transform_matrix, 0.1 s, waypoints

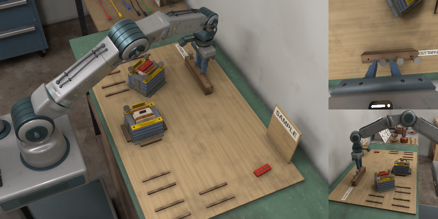R 712 133 100, 0 1 -100, -1 100 1, 34. Base. Camera 143 -849 1138, 25 61 -76, 92 -39 -1
matrix: -1.000 -0.006 0.002 0.712 -0.006 1.000 0.012 0.133 -0.003 0.012 -1.000 0.100; gripper: 0.034
base: 0.000 0.000 0.000

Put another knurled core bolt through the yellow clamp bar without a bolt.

matrix: -1.000 -0.002 0.005 0.712 -0.002 1.000 0.013 0.133 -0.005 0.013 -1.000 0.101; gripper: 0.013
